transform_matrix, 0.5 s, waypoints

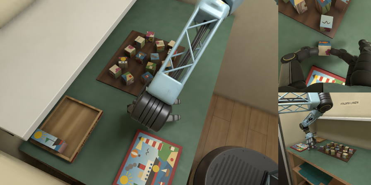R 643 133 52, 23 -43 -87, -84 -53 4, 32, tips 0 -29 158, 30 110 168, 0 26 160, -30 110 167. Camera 482 459 738, 29 -45 -84, -83 -56 1
matrix: 0.484 -0.845 0.228 0.643 -0.729 -0.534 -0.428 0.133 0.483 0.041 -0.875 0.052; gripper: 0.032; thumb: 0.000 -0.029 0.158; index: 0.030 0.110 0.168; middle: 0.000 0.026 0.160; ring: -0.030 0.110 0.167

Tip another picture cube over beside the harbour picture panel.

matrix: 0.562 -0.766 0.312 0.635 -0.638 -0.642 -0.426 0.143 0.526 0.041 -0.849 0.042; gripper: 0.017; thumb: 0.000 -0.028 0.157; index: 0.030 0.110 0.167; middle: 0.000 0.023 0.159; ring: -0.030 0.111 0.167
